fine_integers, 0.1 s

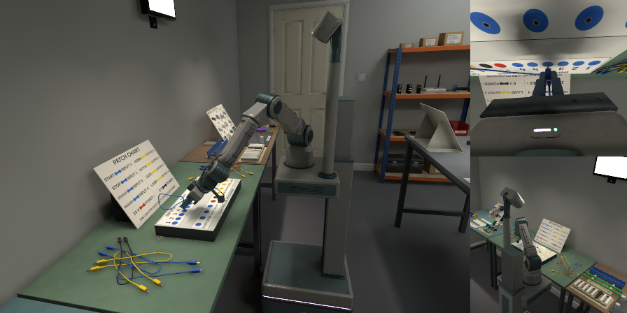R 509 516 81, 71 -2 -70, -2 100 -5, 11. Base. Camera 36 1477 639, 24 -92 -32, -97 -23 -5
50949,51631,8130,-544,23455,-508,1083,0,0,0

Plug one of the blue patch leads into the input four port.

50736,51596,7553,-534,23476,-451,0,1,0,2
